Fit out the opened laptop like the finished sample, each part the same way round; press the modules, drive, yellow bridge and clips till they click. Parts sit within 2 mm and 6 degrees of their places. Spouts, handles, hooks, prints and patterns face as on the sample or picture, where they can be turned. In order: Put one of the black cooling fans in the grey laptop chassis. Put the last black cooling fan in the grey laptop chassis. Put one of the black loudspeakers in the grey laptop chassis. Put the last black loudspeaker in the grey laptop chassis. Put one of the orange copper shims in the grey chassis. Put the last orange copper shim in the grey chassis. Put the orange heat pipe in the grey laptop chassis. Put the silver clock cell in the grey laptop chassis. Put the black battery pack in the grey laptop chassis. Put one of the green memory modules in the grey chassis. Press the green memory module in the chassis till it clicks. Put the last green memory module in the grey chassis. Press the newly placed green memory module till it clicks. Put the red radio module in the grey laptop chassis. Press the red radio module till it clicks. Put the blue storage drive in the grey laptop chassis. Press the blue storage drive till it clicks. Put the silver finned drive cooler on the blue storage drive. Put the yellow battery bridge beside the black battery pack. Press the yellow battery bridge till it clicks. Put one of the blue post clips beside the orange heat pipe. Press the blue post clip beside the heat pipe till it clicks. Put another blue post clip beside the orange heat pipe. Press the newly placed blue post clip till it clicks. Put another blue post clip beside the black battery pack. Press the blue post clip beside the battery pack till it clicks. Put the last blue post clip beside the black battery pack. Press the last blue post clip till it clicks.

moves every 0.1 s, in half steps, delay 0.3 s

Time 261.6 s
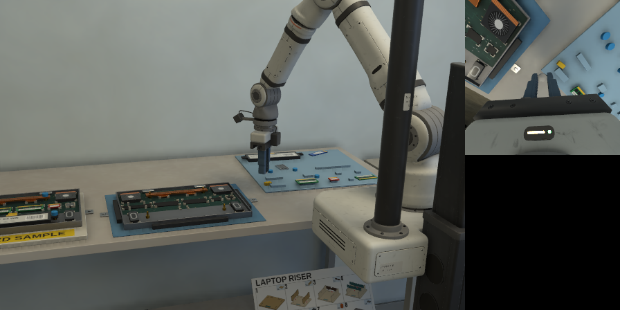C517 R522637645501600500539500592019e562504605

R433520446498486500500
R449530457500490502500
R470536474500494502500
R485532489
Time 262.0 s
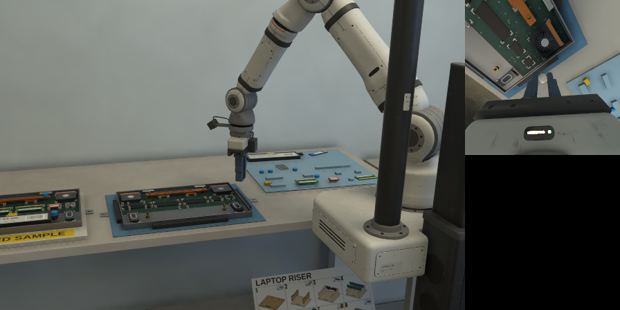C517 R505639631501600500527500596019e553506597

R496522498
R498512500
hold
hold
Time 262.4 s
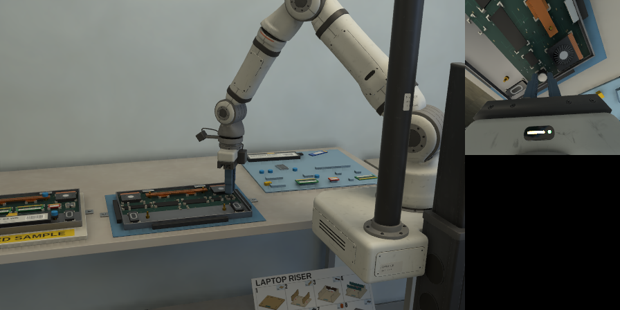C517 R500646626500600500523500597019e546511596

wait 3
R500502500
R500506500
R500508500
R500506500
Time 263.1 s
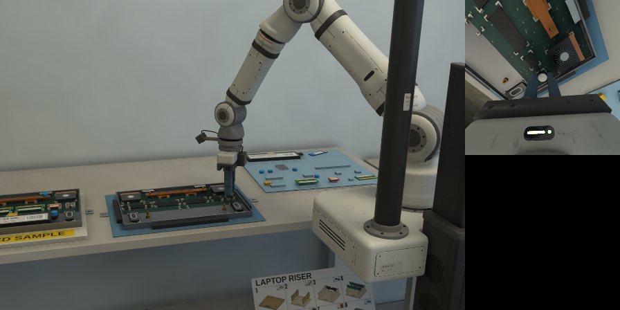C517 R499647626500600500523500597019e545512597

R500506500
R500508500
hold
hold
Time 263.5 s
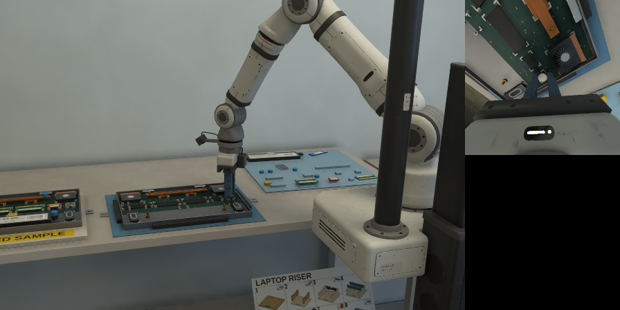C517 R500648626500600500524500597019e544513597

hold
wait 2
R502500500500498500510
R502500500500498500505
hold
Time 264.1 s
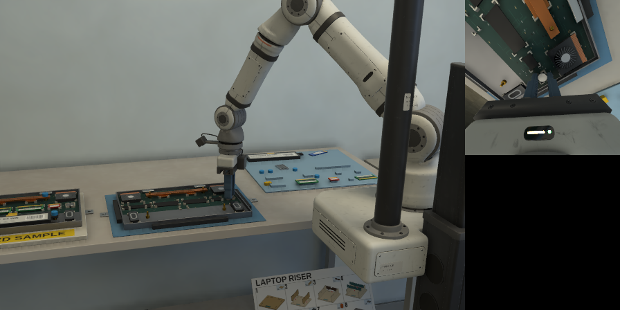C517 R499649626500600500523500597019e544513597

hold
R500498500
R500494500
R500492500500502500480
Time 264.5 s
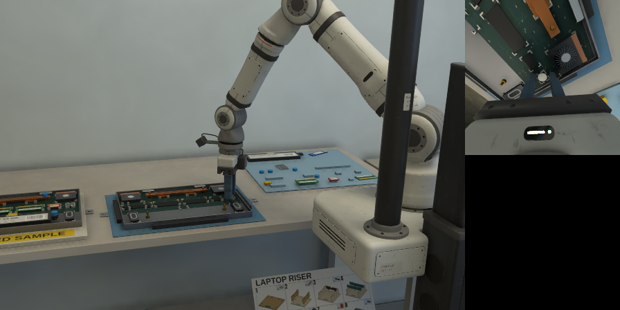C517 R500649626500600500523500597029e544513597

hold
R500498500500500500500
hold
R500500500
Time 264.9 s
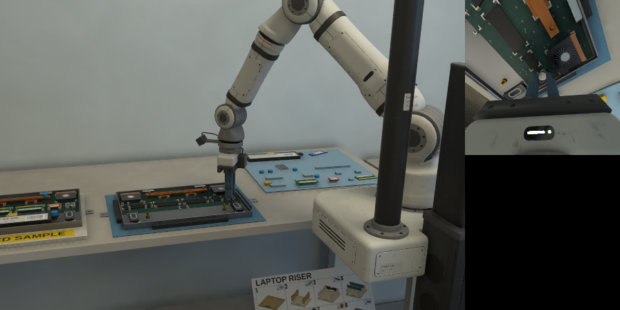C517 R500648626500600500523500597010e544513597

R500502500
R500508500
R500514500
R500520500
R500528500
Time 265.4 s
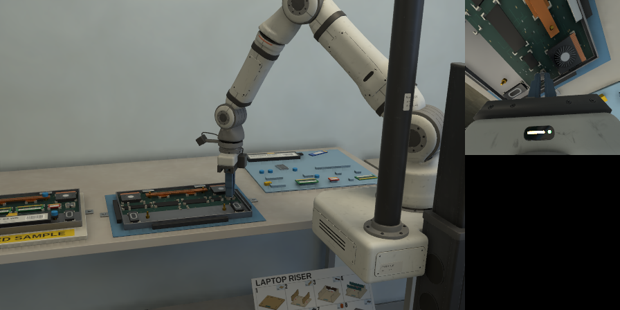C517 R500648626500600500523500597007e544513597

R500530500
R500532500
R500534500
hold
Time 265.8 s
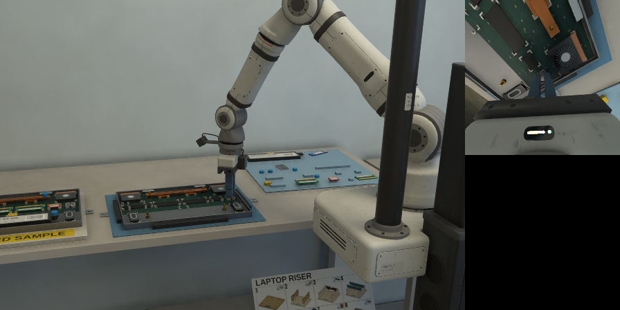C517 R500649626500600500523500597007e544513598

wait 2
R500526500
R500516500
R500492500
R502466506500500500540
R509444521500496500540
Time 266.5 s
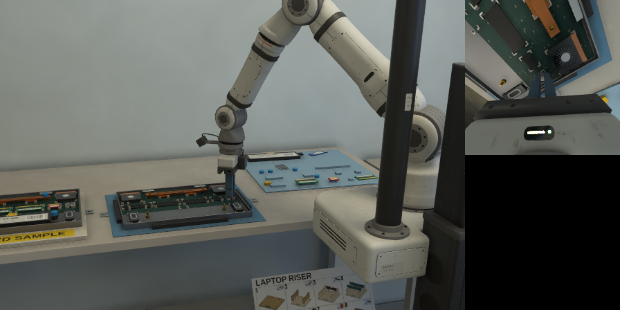C517 R500649626500600500523500597007e544513598

R519444543500494500540
R528464574500490500540
R538486600500486500540
R545496618500484500534
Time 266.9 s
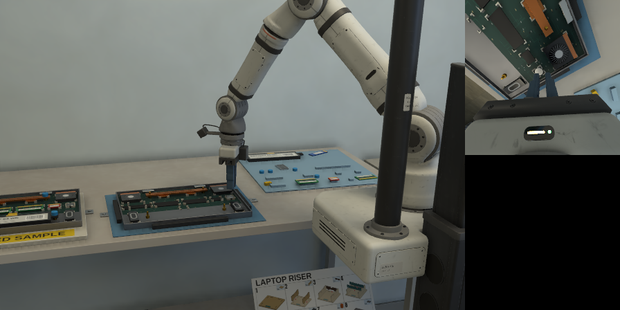C517 R501641629500600500521500598016e547510597

R547500623500484500500
R549500625500484500500
R549500625500484500500
R549498625502482500500
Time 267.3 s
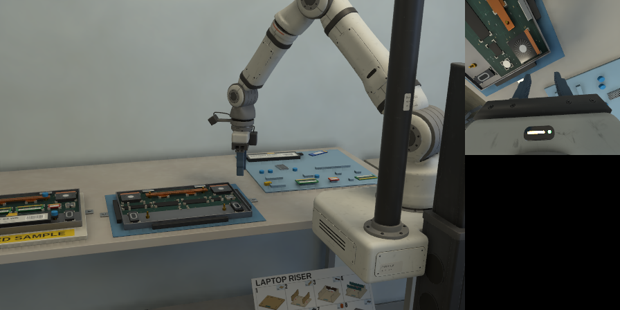C517 R509638651500600499511501599052e554510605

R547500625502482500500
R547500625502484500500
R547500625502484500500
R549500625500482500500
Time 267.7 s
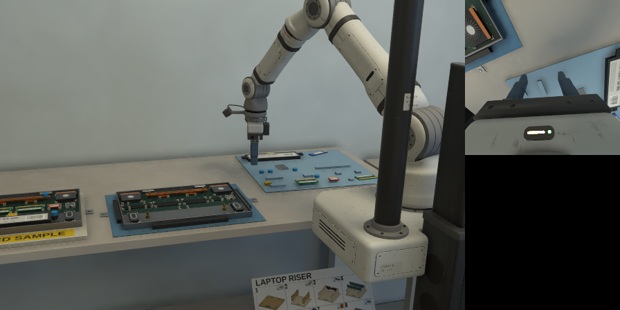C517 R518638675500600499501501600064e560517619

R547500623500482500500
R545506620502484500500
R543514610502486500500
R533522586502490500500
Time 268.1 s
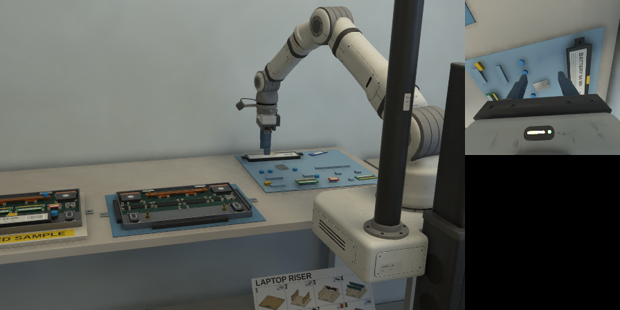C517 R530638705500600498486502599064e565528633

R521526559502492500500
R510518529
R503510510
R500504502
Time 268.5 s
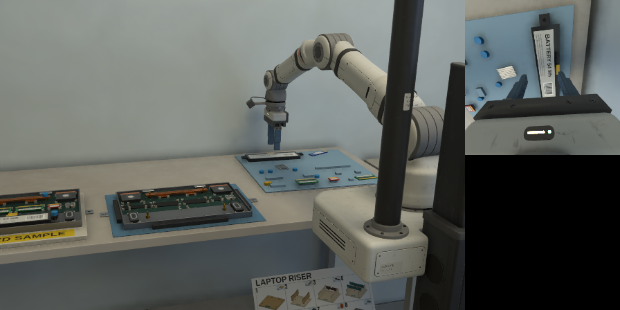C517 R538642726500600499477501597064e570547645

hold
hold
hold
hold
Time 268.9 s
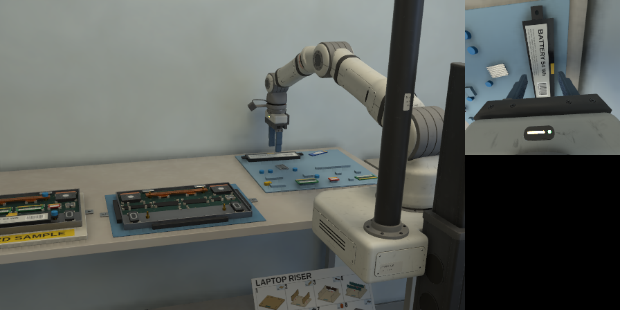C517 R538644728500600499476501597064e570553647

R500502500
R500506500
R500514500
R500522500
R500526500
R500526500
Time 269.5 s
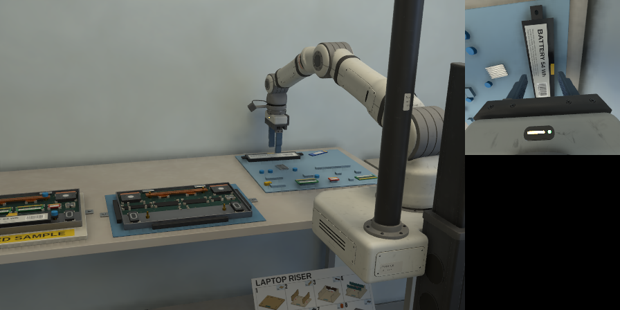C517 R538644728500600499476501597064e570553647

R500518500
R500510500
hold
hold
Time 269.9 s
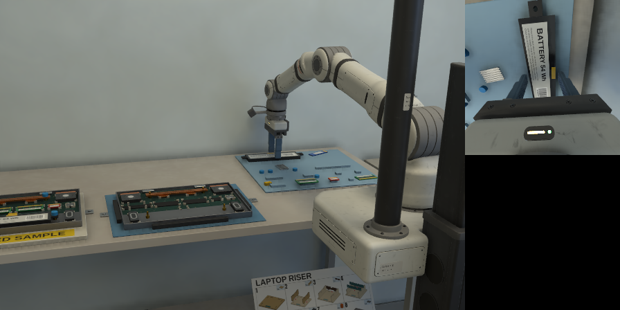C517 R538650728500600499476501597064e570556648

R500498500500500500483
hold
hold
hold
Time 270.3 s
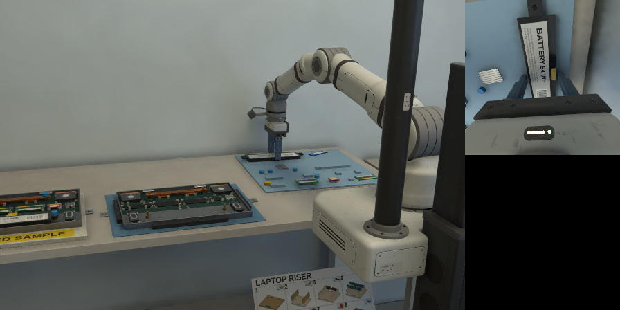C517 R538651728500600499476500597064e570557648

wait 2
R500492500
R500482498
R497460490
R491442479
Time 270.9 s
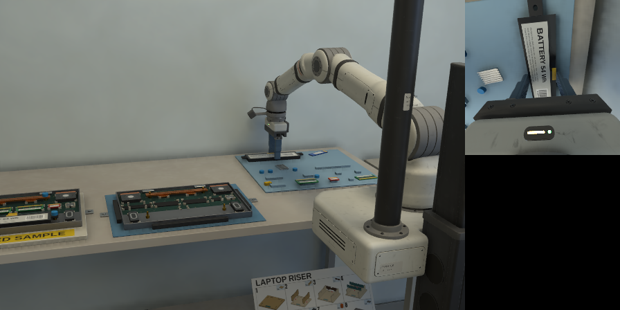C517 R538651728500600499476501597055e570557648

R477438455
R466452432
R455472413
R450488401500498500500
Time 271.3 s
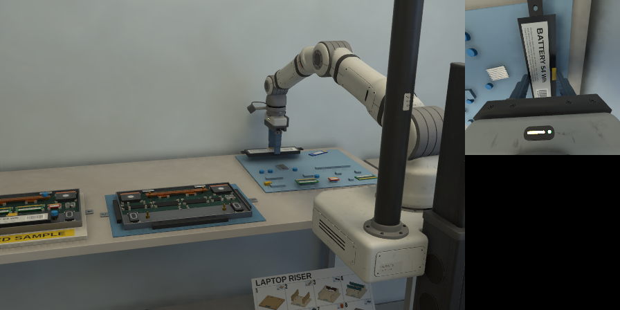C517 R538646727500600500476500597055e570550646

R448496397
R448498395
R448498395
R448498397
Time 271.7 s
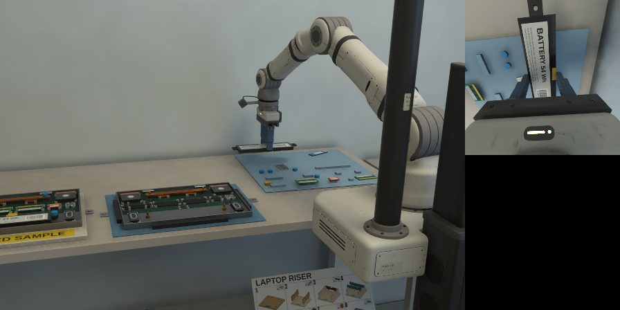C517 R529638709500600500475500597055e566533636

R448498397500498502500
R448498397
R448498395
R448498397
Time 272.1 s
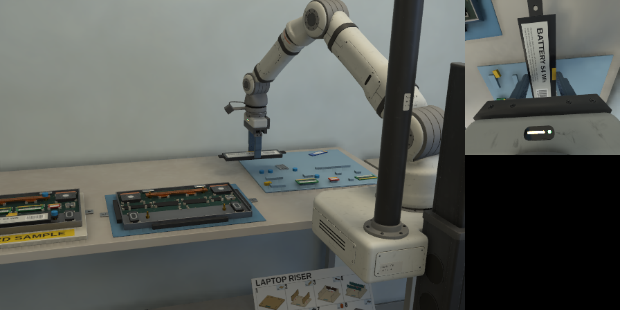C517 R518637687500600500475500597055e560523625

R448498397
R448496397
R448498395500498500500
R448498397
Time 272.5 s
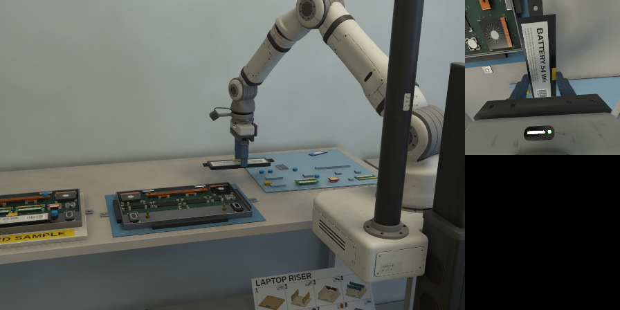C517 R507638665499600501474499597055e554516613

R448498397
R448498397
R448498397498498500500
R448498397
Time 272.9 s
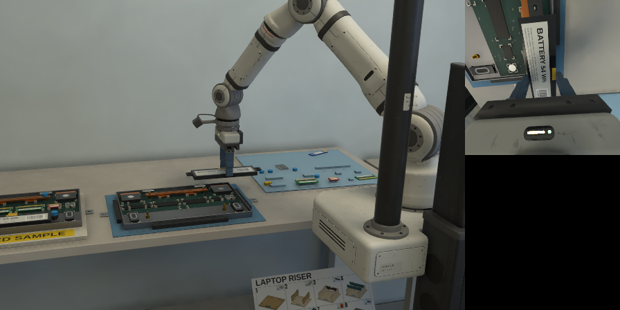C517 R495638643500600501473499596055e548512602

R448498397
R448500399
R455506409
R461512424500498502500
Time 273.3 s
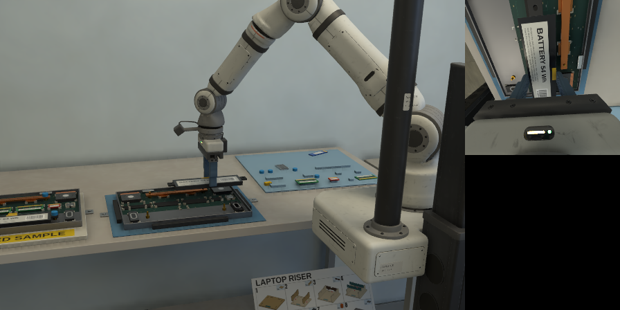C517 R484637621500600501473499596055e542511590

R475520451
R486524475
R495520490
R498510498
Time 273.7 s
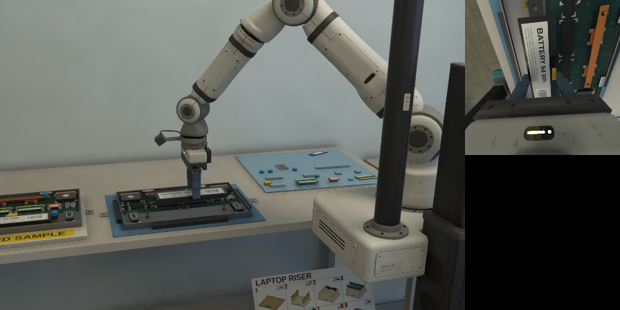C517 R476639603500600501472499596055e536513580

R500502500
hold
hold
hold
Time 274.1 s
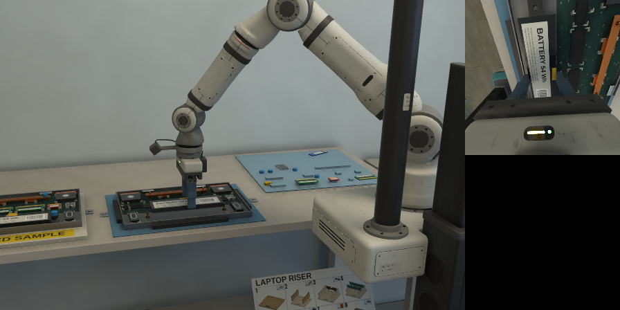C517 R473643598499600501472499596055e533515579

hold
R502500500
R502502500498500500500
R500502500
R500502500498500500500
R500502498
R502504500
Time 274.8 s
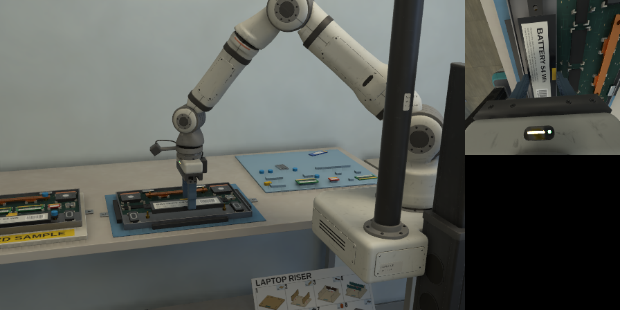C517 R473644598499600500472500596055e533515579

R500508500
R500512500
R500516500
R500516500
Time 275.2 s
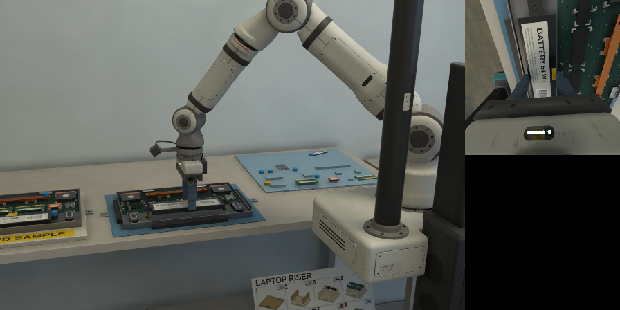C517 R473645598499600499472500596055e533516580

R500510500
R500504500
hold
hold
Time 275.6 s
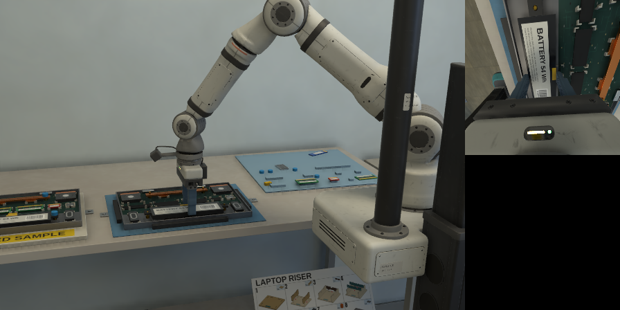C517 R473648598499600499472500596055e531518580

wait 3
R500502500500500500510
R500502500500500500505
hold
hold
R500496500
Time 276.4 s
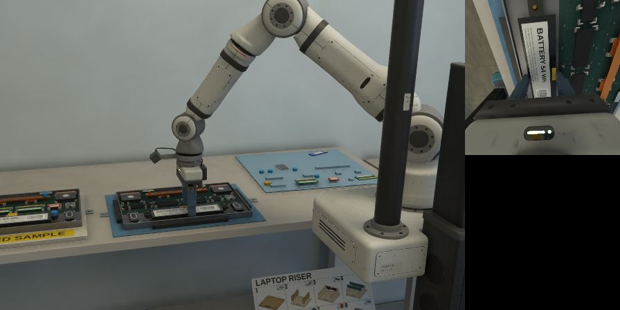C517 R473649598500600500472500596055e531519580

R500490500
R504476502
R510460505
R525454517500500500478
